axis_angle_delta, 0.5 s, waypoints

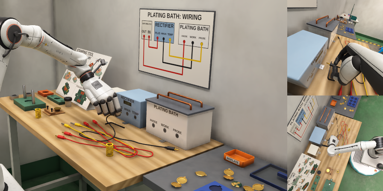R 646 95 849, 36 -2 -93, -6 -100 0, 0, tips 23 52 154, 26 78 157, 9 64 89, -15 61 79, -32 60 72. Base. Camera -134 -1063 1323, 61 75 -26, 78 -63 2

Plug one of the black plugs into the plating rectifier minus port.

position: 0.3 0.6 -1.3; rotation: 0.20 -0.34 0.92 1.5; gripper: 0.1; thumb: 0.3 1.4 -0.7; index: 0.3 -1.4 -0.8; middle: 0.0 0.1 -0.2; ring: 0.0 0.1 -0.2; little: 0.0 0.0 -0.1
base: 0.0 0.0 0.0
